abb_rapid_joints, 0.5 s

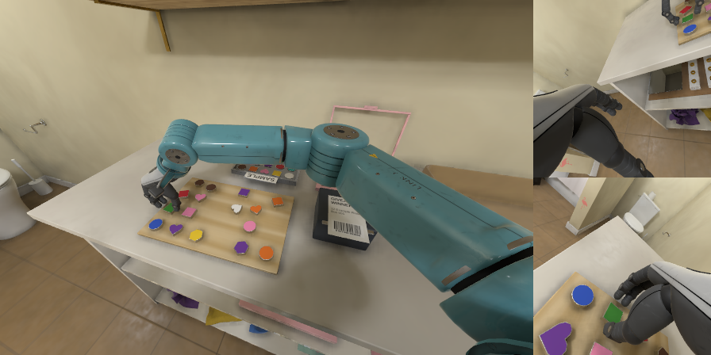R joints 106 9 -88 76 73 -57 28, 624 70 31, 1 1 -100, 72 69 2, 37, tips 15 21 124, 24 73 126, 6 73 125. L joints 54 112 -31 141 81 -55 48, 418 363 84, 0 0 -100, -100 0 0, 96, tips 15 12 123, 21 -106 124, 4 -106 125. Torso joints 157. Base. Head -24 38. Camera 217 -35 380, 72 -32 -62, -41 -91 0
T_ROB_R: MoveAbsJ [106.3,9.1,-88.1,75.8,73.3,-57.4,27.8], vmax, fine, tool0;
T_ROB_R: g_MoveTo 36.7;
T_ROB_R: Set_thumb [14.5,21.1,124.4];
T_ROB_R: Set_index [24.1,73.1,125.5];
T_ROB_R: Set_middle [6.4,72.6,125.1];
T_ROB_L: MoveAbsJ [54.0,112.0,-30.7,141.3,81.3,-54.6,47.9], vmax, fine, tool0;
T_ROB_L: g_MoveTo 96.0;
T_ROB_L: Set_thumb [15.1,11.9,123.1];
T_ROB_L: Set_index [21.2,-105.6,124.3];
T_ROB_L: Set_middle [4.1,-106.2,125.3];
Set_torso [157.0];
Set_base [0.0,0.0,0.0];
Set_head [-24.1,38.1];

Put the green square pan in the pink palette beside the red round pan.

T_ROB_R: MoveAbsJ [105.5,9.0,-88.5,75.8,72.5,-56.8,27.9], vmax, fine, tool0;
T_ROB_R: g_MoveTo 35.8;
T_ROB_R: Set_thumb [15.1,22.5,124.4];
T_ROB_R: Set_index [24.1,71.6,125.5];
T_ROB_R: Set_middle [6.4,71.6,125.0];
Set_base [0.0,0.1,0.0];
Set_head [-23.9,38.0];
